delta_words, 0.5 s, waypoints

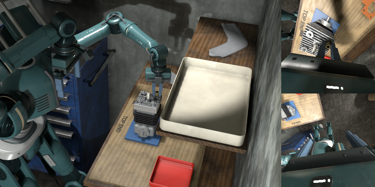R -209 713 1006, 0 100 0, -29 0 -96, 110. L 105 1021 1384, 1 100 0, 100 -1 1, 17. Base. Camera 1240, 2 60 80, 100 -3 0

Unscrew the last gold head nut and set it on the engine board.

R right 0 L right 1 cw 56 open 5 B500500500
